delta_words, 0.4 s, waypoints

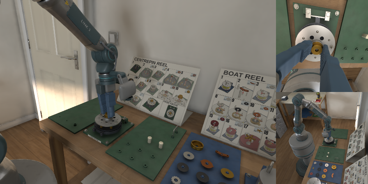R -93 343 593, 11 99 -10, 72 -14 -68, 26. Base. Camera 431, 3 37 93, 100 -7 0

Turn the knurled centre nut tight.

R left 4 near 3 cw 19 close 6 B500500500
